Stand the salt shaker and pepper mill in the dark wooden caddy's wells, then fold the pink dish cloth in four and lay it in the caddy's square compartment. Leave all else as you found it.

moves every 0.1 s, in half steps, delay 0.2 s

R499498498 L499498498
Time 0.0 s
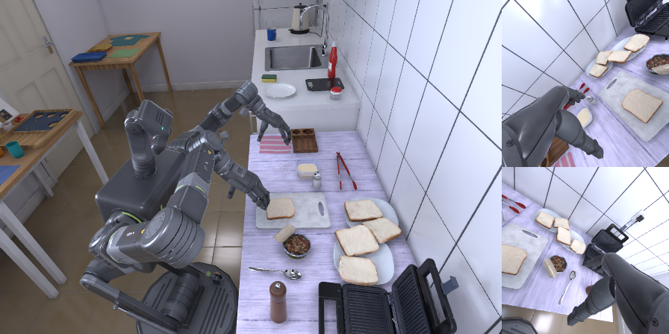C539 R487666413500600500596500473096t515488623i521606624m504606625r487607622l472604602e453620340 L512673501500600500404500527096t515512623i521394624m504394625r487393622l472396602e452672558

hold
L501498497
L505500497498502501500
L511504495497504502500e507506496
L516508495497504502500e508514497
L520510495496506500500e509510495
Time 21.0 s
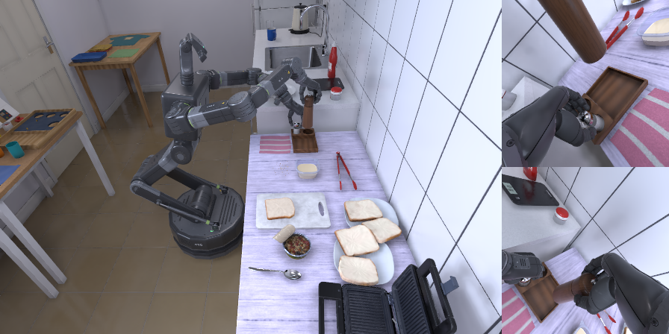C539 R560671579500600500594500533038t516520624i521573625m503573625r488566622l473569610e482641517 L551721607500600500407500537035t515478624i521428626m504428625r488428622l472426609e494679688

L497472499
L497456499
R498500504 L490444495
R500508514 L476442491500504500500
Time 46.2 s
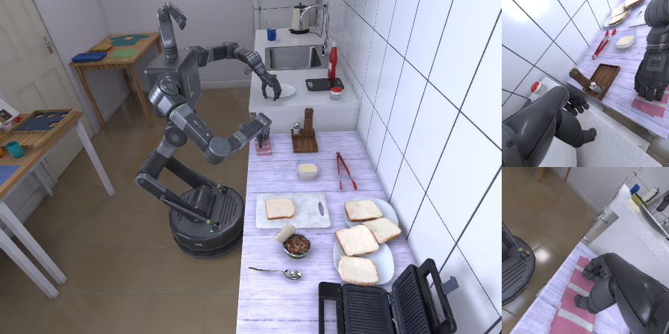C539 R498737588500600500496500600040t515519624i521574625m504574626r487575622l472577609e452685505 L516690635500600500414500551040t515481624i521426625m504426625r488425621l472424609e461647718

R496508498
hold
hold
Rt500504500i500496500m500496500r500496500l500496500
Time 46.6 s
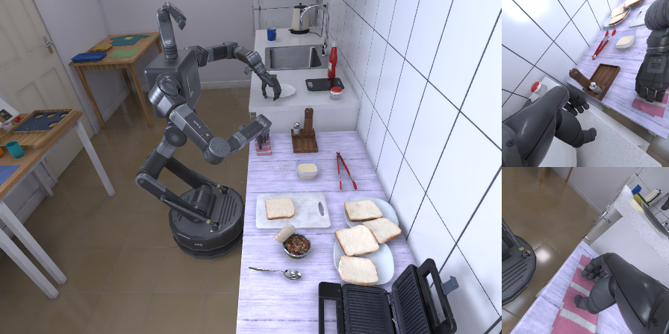C539 R498737588500600500496500600040t515519624i521574625m504574625r487575622l472577609e452685505 L516690635500600500414500551040t515481624i521426625m504426625r488425621l472424609e461647718

Rt500505500i500495500m500495500r500494500l500495500
R498506497m500495500l500495500
Rt500505500i500495500m500495500r500494500l500495500
Rt501505500i500495500m500495500r500494500l500495500
Rt500505500i500495500m500495500r500494500l500495500
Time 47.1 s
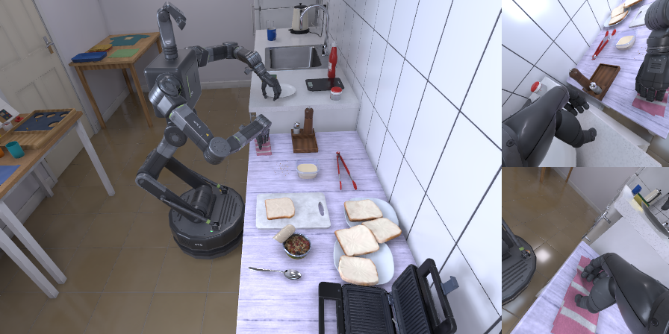C539 R498737588500600500496500600033t515522625i521570625m504569625r487569622l472572609e452685505 L516690635500600500414500551040t515481624i521426625m504426625r488425621l472424609e461647718

R497504499t500506500i500495500m500495500r500494500l500495500
Rt500506500i500495500m500495500r500494500l500495500
R497506499t501506500i500495500m500495500r500494500l500495500
Rt501506500i500495500m500495500r500494500l501495500
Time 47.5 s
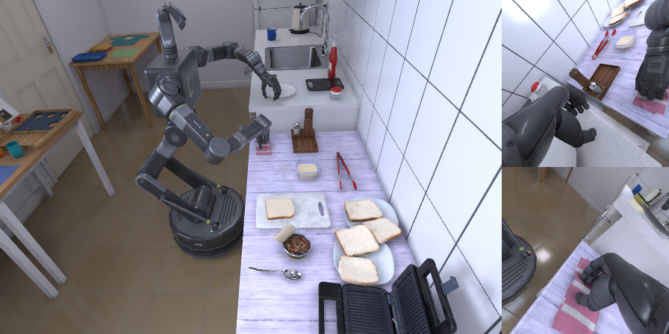C539 R498737588500600500496500600022t514527625i521563625m504563625r487561622l472565609e452685505 L516690635500600500414500551040t515481624i521426625m504426625r488425621l472424609e461647718

Rt501506500i500495500m500495500r500494500l501495500
Rt500507500i500495500m500495500r500494500l500495500
Rt500507500i500495500m500495500r500494500l500495500
Rt500507499i500495500m500495500r501494499l500495500
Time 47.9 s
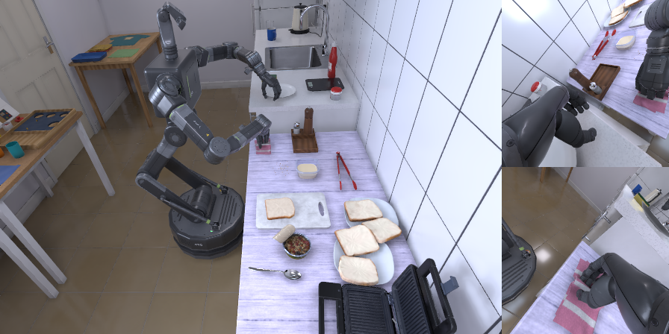C539 R498737588500600500496500600010t515532625i521557625m504557625r487554622l473559609e452685505 L516690635500600500414500551040t515481624i521426625m504426625r488425621l472424609e461647718

R498506497t500507499i500495500m500494500l500495500
Rt500508499i500494499m500494499l500495500
Rt500502499i500494498m500494499r500499500l500495500
R498506497t501510497m501497498
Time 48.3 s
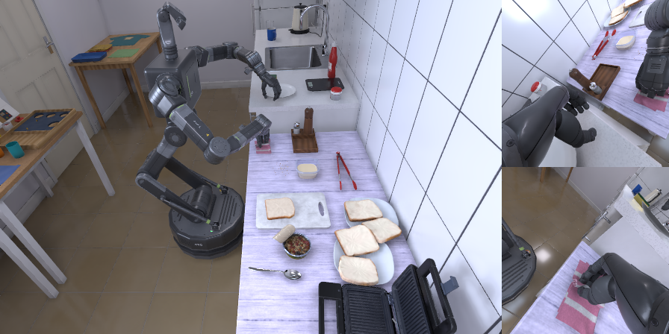C539 R498737588500600500496500600000t514536625i521552626m504551626r488547621l472552609e452685505 L516690635500600500414500551040t515481624i521426625m504426625r488425621l472424609e461647718

Rt502518494i499490497m501495498
R499498498500500500500t503526490i499487495m501494496
R499496498t502524491i499487495 L499498498
R498492497m500493497
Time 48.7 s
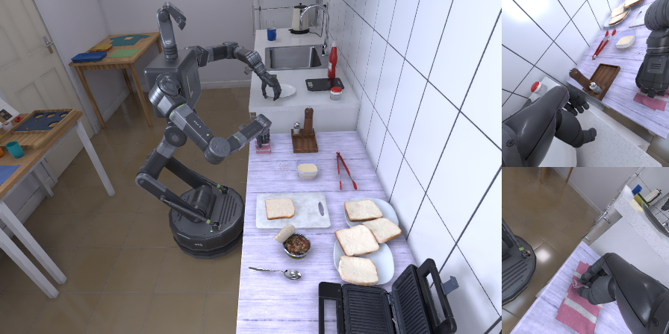C539 R498737588500600500496500600000t515536625i521552626m504551626r488547621l472549609e452685505 L516690635500600500414500551040t515481624i521426625m504426625r488425621l472424609e461647718

R498480497i497489495
R498462497t502523492
R503454498500506500500
R509454499500512500500t503522492
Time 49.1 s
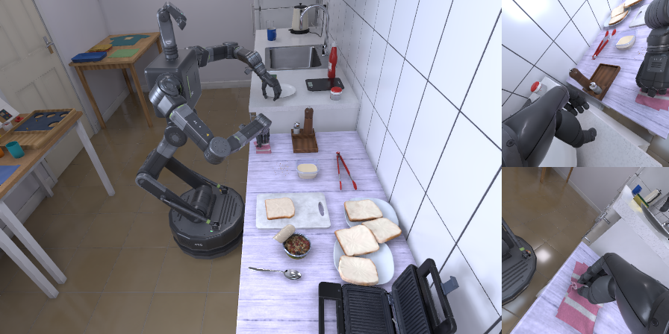C539 R498734588500600500496500600000t514537625i521551626m503551626r488547621l472549609e453684504 L516690635500600500414500551040t515481624i521426625m504426625r488425621l472424609e461647718

R516464499500520500500
R523474500501528502500
R529482501500534500500
R532486502500538500500
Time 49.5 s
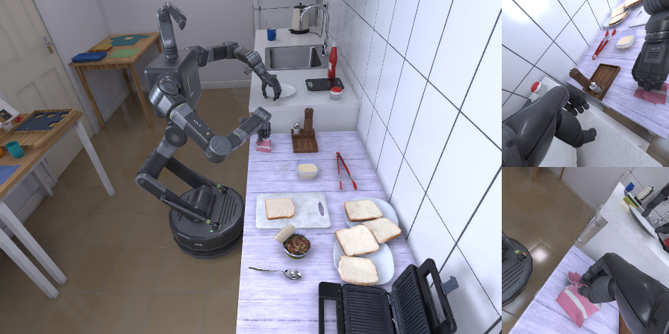C539 R501726588500600500507500600000t514538625i520552626m503551626r488547621l472549609e454682503 L516690635500600500414500551040t515481624i521426625m504426625r488425621l472424609e461647718

R532488502500538500500
R533490501500538500500
R533488501499540498500
R531488500499540498500
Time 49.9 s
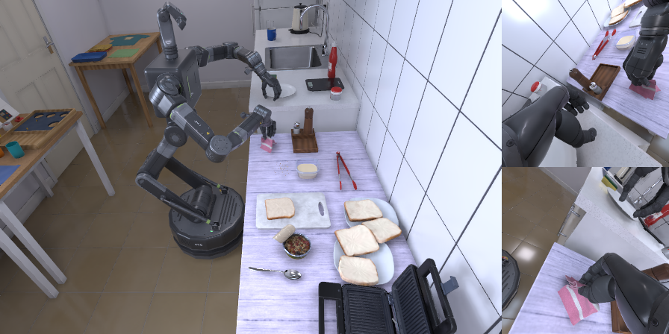C539 R509723588499600500537500593000t513538625i520552626m503551626r488547621l472549609e454682505 L516690635500600500414500551040t515481624i521426625m504426625r488425621l472424609e461647718

R531488500500540500500
R531490500500538500500
R532490502500538500500
R532490502499538498500
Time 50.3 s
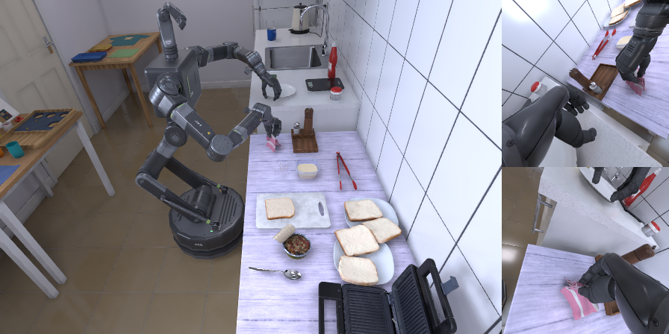C539 R515722588499600500559501581000t513538625i520552626m503551626r488547621l472549609e455683507 L516690635500600500414500551040t515481624i521426625m504426625r488425621l472424609e461647718

R533488501499540498500
R533488501502540499500
R532490499500538500500
R532492499499536498500
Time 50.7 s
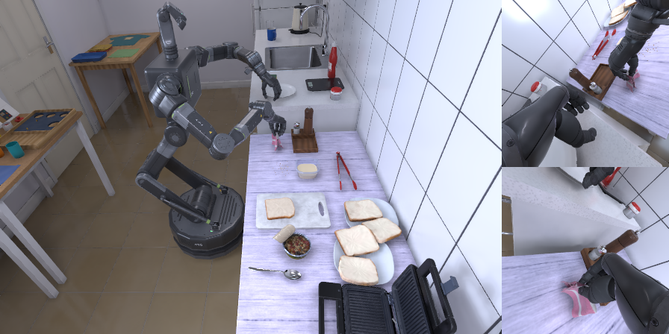C539 R522720589499600500579501561000t513538625i520552626m503551626r488547621l472549609e457684513 L516690635500600500414500551040t515481624i521426625m504426625r488425621l472424609e461647718

R536494501499530498500
R541502498500524500500
R547510497500516500500
R552516496499508498500
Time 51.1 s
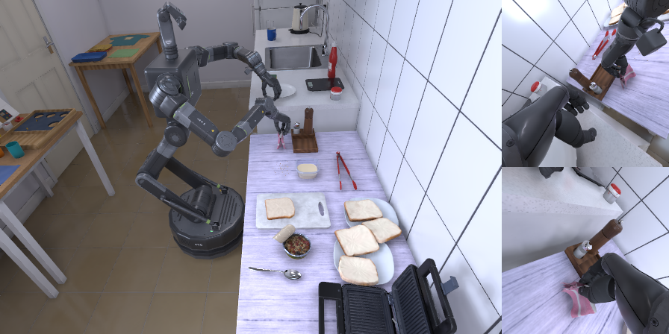C539 R530719589499600500592501540000t513538625i520552626m503551626r488547621l472549609e460685519 L516690635500600500414500551040t515481624i521426625m504426625r488425621l472424609e461647718

R554520497
R554522497
R554522497e521480530
R553520495
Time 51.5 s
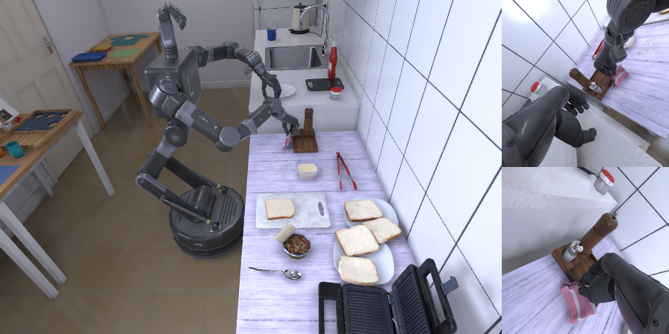C539 R541723589499600500594501535000t513538625i520552626m503551626r488547621l472549609e464682526 L516690635500600500414500551040t515481624i521426625m504426625r488425621l472424609e461647718

R551520495
R550518497
R546516498
R543514497
